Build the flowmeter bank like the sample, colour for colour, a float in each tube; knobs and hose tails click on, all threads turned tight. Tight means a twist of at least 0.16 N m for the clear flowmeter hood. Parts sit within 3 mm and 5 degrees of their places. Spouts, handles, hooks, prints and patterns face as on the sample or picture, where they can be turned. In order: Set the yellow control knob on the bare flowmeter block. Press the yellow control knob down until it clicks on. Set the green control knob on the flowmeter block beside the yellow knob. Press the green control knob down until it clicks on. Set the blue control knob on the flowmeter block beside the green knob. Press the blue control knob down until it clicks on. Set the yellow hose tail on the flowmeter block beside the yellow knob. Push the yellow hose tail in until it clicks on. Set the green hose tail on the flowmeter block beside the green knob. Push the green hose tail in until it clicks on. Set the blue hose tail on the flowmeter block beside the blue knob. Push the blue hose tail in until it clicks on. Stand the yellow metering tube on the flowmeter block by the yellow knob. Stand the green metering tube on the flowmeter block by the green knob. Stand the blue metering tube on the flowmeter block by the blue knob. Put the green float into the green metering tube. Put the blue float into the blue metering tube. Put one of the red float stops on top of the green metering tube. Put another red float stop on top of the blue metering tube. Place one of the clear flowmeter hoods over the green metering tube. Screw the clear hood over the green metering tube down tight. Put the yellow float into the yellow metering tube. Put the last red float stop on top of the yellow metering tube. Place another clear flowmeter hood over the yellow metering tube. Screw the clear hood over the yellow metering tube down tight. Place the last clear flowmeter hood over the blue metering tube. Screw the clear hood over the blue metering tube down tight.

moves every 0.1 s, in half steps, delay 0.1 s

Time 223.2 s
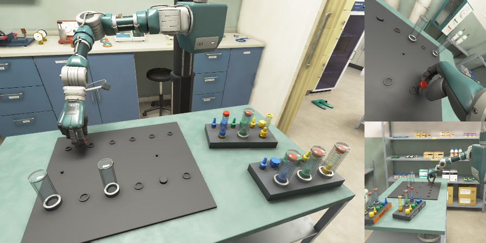C534 R420611381500600496511496401015t515532625i523562625m507562625r490540559l479540554e404536483

R601460491500498500500e503498478
R611464492e504496469
R612466494500498500500m499492497r500501499l500501499e507496459
R613466496t501515495e510498454
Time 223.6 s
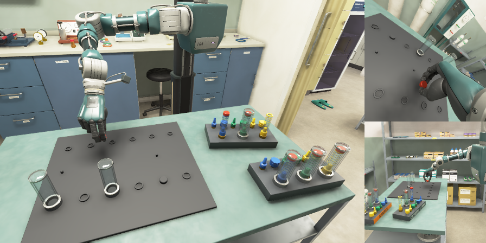C534 R441603379500600496512496401015t515532624i523562625m507562625r490541557l479541552e405535480

R611470498499498498500t501517495i499493498m499491497r499501499l500501499e512496449
R612470500499496498500t501517494m500490496r499501499e515490444
R613470502e519488439
R613468504500498500500e524486433
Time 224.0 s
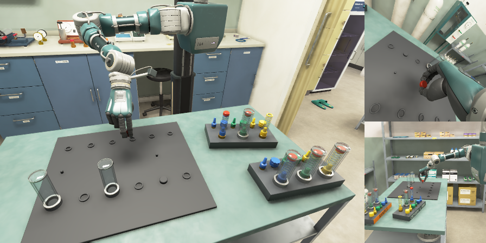C534 R464597378501600496514496401015t516532624i523562625m506562626r490542556l478542551e407534469

R612470506500498500500
R611470509
R611470511500498500500
R611470511500496500500
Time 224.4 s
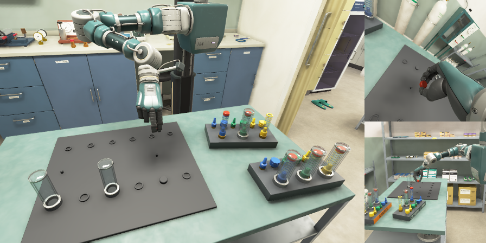C534 R487591379501600496515496401015t516532624i523562625m507562626r490542556l478542551e413531454

R612470513
R611470517e567472422
R612470519500498500500e572468425
R610472520t500516495r500501500e577470429
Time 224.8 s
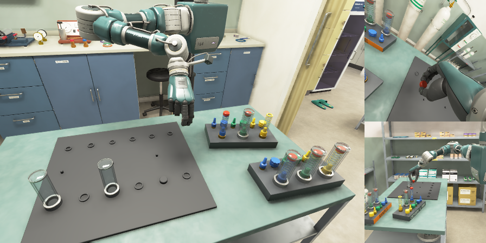C534 R510585381500600496517496401015t516532624i523562625m507562626r490542556l478542551e425526437

R610474520499498498500e586470435
R609474522499498498500
R610474524500498500500
R611476528500496500500
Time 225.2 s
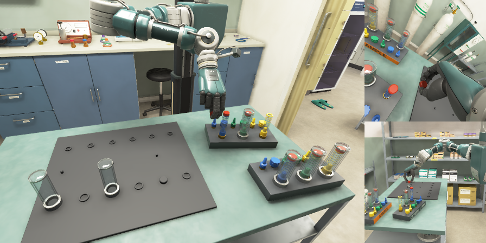C534 R533580384501600495518495402015t515532624i523562625m507562626r490543556l478542551e443519423

R609478528e598478460
R608480531e603478467
R610480532500498500500e607480474
R611486534e609488480
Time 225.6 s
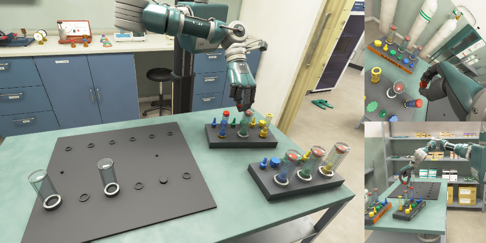C534 R555575390501600496520496402015t515532624i523562625m507562626r490543556l478542551e465514414

R609492535499496498500e606494487
R601504535e599500494
R589514533
R566524526
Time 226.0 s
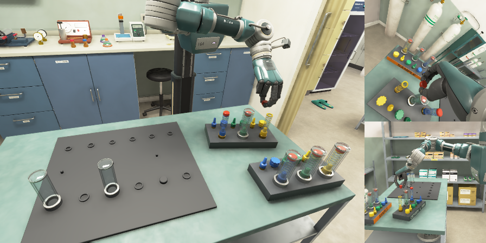C534 R577575396501600496521496402015t515532624i523562625m507562626r490543556l478542551e487512410

R539532516
R515528507
R504518505
R501508504
